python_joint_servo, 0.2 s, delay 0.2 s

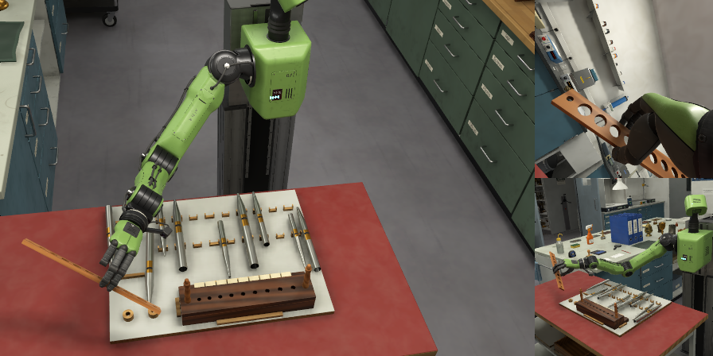R joints 40 42 77 -32 3, 699 -565 1117, 59 -64 -50, 68 6 73, 37, tips 15 20 124, 24 72 125, 6 72 125, -10 37 63. Torso joints 659. Base. Camera 1517 -516 2167, -69 24 -68, 28 96 6
arm.servo_j([0.696, 0.728, 1.337, -0.561, 0.048])
arm.gripper.move(0.037)
arm.move_thumb(0.015, 0.020, 0.124)
arm.move_index(0.024, 0.072, 0.125)
arm.move_middle(0.006, 0.072, 0.125)
arm.move_ring(-0.010, 0.037, 0.063)
torso.move(0.659)
base.move(0.000, 0.000, 0.000)

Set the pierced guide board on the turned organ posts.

arm.servo_j([0.869, 0.509, 1.378, -0.980, -0.092])
arm.gripper.move(0.022)
arm.move_thumb(0.016, 0.039, 0.120)
arm.move_index(0.023, 0.063, 0.124)
arm.move_middle(0.006, 0.065, 0.123)
